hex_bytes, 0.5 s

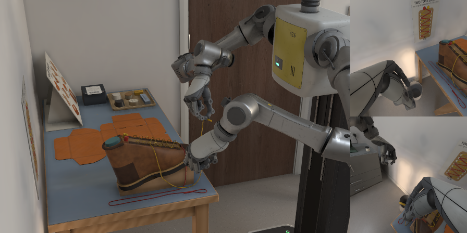R 97 645 1396, 33 93 -19, -75 13 -65, 0, tips 18 44 123, 19 57 124, 7 48 68, -11 46 61. L 69 676 1133, 7 91 40, 95 -18 26, 4, tips 17 -36 122, 19 -65 124, 7 -47 80, -11 -44 71. Base. Camera 935, -1 41 91, 100 2 0

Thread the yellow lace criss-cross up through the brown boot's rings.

92CB6F51B69880885AFFF8018107F28067EC7F28008018198007FD80C800800800800800800F4F800800800800800800800800800800800800800800800
